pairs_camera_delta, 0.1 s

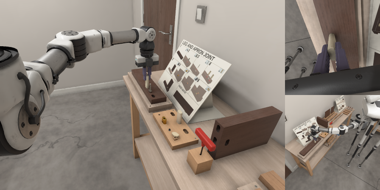R 24 -93 913, 1 86 51, 95 -17 25, 13. Base. Camera 507, -2 -86 -52

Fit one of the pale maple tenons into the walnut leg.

position x=+0 y=+3 z=+2 rotation rx=-0.1 ry=+0.0 rz=+0.0 grip=-13
